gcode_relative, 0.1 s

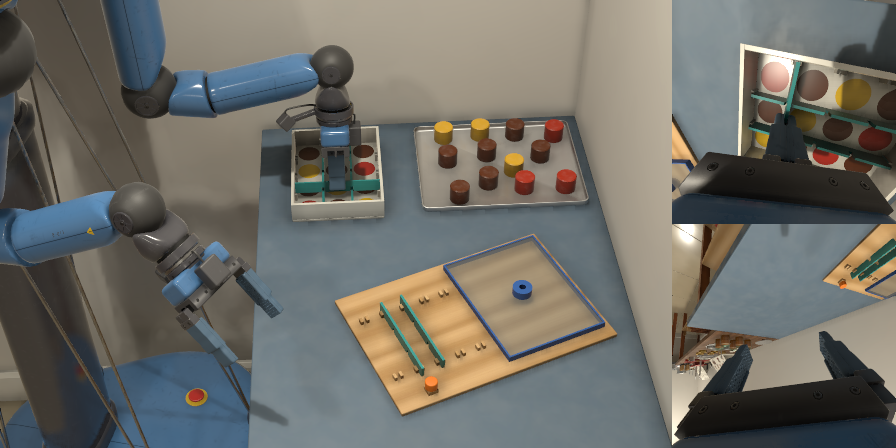R 404 -290 225, 72 -26 -64, 35 94 0, 94. L 393 249 40, 5 -20 -98, -24 95 -21, 3. Base. Camera 798 -1248 1358, -20 71 -68, 97 23 -4

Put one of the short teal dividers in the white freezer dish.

T2 G91 G1 X0.1 Y-0.6 Z-1.3 A1.8 B0.4 C0.0 S0.2
